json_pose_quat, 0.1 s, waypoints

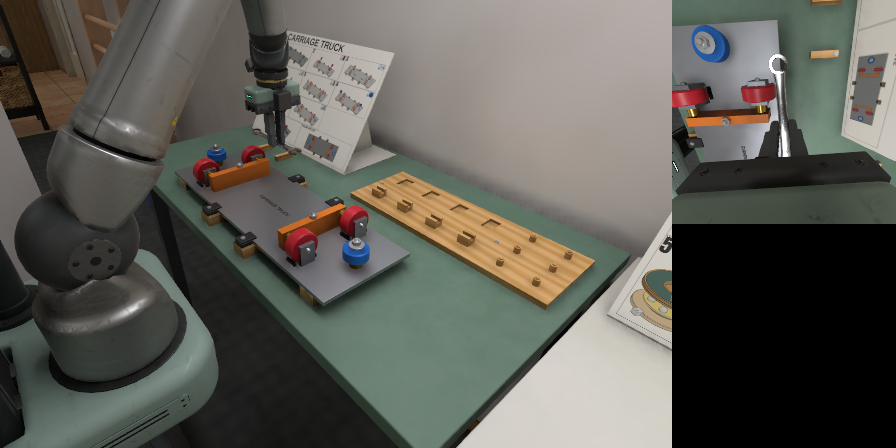R 470 300 76, 0 1 -100, 100 6 1, 13. Base. Camera 27 -465 423, 53 65 -55, 78 -62 1
{"arm": {"position": [0.470, 0.300, 0.076], "rotation": [0.000, -0.687, -0.727, -0.004], "gripper": 0.013}, "base": [0.000, 0.000, 0.000]}

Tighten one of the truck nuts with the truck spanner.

{"arm": {"position": [0.440, 0.233, 0.075], "rotation": [0.001, -0.698, -0.717, -0.002], "gripper": 0.007}, "base": [0.000, -0.001, 0.000]}
